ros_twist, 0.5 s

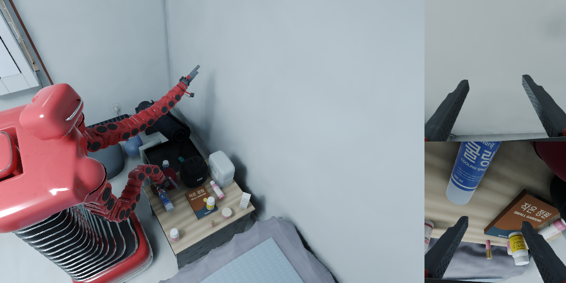R 501 -47 549, 35 -41 -84, 89 43 16, 80. L 920 414 1069, 88 33 35, 16 48 -86, 80. Camera 211 -844 2070, 37 53 -76, 86 -51 6

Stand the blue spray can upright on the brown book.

right_twist: {linear: {x: -0.066, y: 0.047, z: -0.057}, angular: {x: 0.09, y: 0.24, z: -0.61}}
right_gripper: {position: 0.080}
left_twist: {linear: {x: 0.000, y: 0.002, z: -0.001}, angular: {x: 0.00, y: 0.00, z: 0.00}}
left_gripper: {position: 0.080}
